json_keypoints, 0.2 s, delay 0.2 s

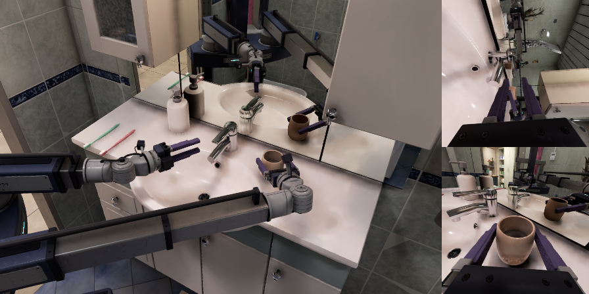R 922 80 58, 6 97 -25, 100 -6 0, 74. L 689 155 105, 95 31 -5, 5 2 100, 27. Camera 537 -703 804, 21 75 -63, 97 -26 1
{"right": {"points": [915.7, -35.6, 88.0, 875.4, 83.0, 57.5, 969.6, 77.6, 57.7]}, "left": {"points": [575.5, 116.9, 111.9, 690.4, 155.0, 128.9, 688.1, 154.1, 81.9]}}

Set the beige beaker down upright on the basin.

{"right": {"points": [915.4, -35.7, 87.7, 872.3, 83.1, 57.1, 972.1, 77.3, 57.3]}, "left": {"points": [575.3, 116.8, 111.5, 690.2, 154.9, 128.8, 688.0, 154.0, 81.8]}}
